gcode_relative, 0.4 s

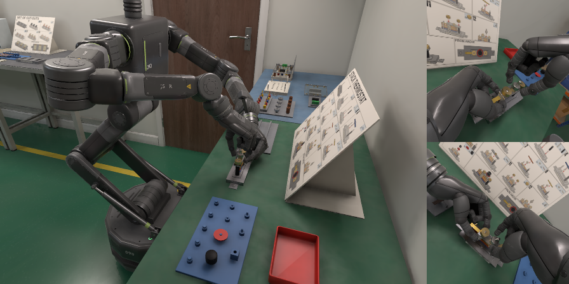R 509 -298 72, -1 -1 -100, 98 20 -1, 12, tips 15 28 125, 16 66 126, 7 44 68, -10 40 61, -22 39 55. L 513 -265 34, -32 -82 -47, -93 36 0, 5, tips 15 -32 124, 16 -61 125, 7 -44 66, -10 -42 58, -22 -41 53. Base. Camera 627 -962 491, -25 83 -50, 95 30 1

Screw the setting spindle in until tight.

T1 G91 G1 X0.2 Y0.2 Z0.1 A0.0 B-0.2 C29.6 S9.7
T1 M100 (thumb) 0.6 2.6 0.0
T1 M100 (index) -0.5 -3.6 -0.5
T1 M100 (middle) -0.6 -0.7 3.3
T1 M100 (ring) 0.1 -0.2 1.9
T1 M100 (little) 0.2 0.2 2.0
T2 G91 G1 X0.0 Y0.0 Z0.0 A0.0 B0.0 C0.0 S0.0
